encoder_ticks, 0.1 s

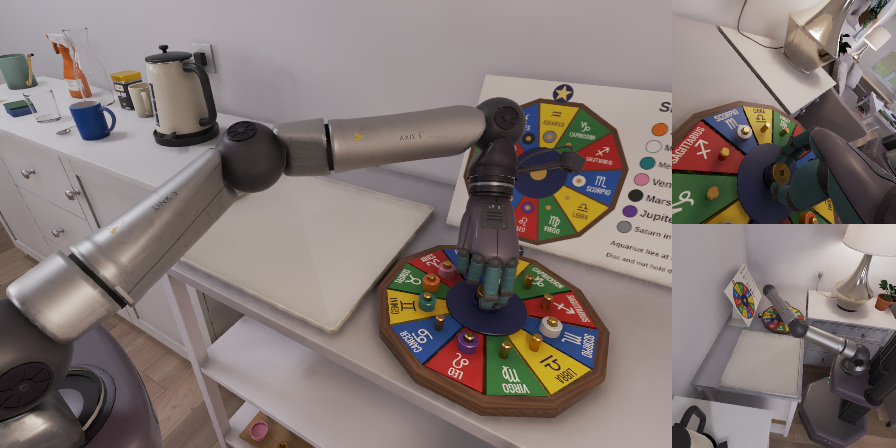R joints -7 74 -82 47 37 103 101, 583 -256 59, 2 -1 -100, -83 -56 -1, 25, tips 14 26 125, 24 66 126, 6 67 126, -10 42 58, -22 41 52. Torso joints 469. Base. Camera 134 -420 462, 56 62 -55, 73 -69 -3
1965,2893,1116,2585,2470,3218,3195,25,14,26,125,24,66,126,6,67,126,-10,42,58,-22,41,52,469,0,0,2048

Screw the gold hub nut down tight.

2023,2904,1130,2494,2491,3320,3306,10,17,34,123,23,61,125,6,64,124,-10,42,57,-21,41,52,469,0,0,2048
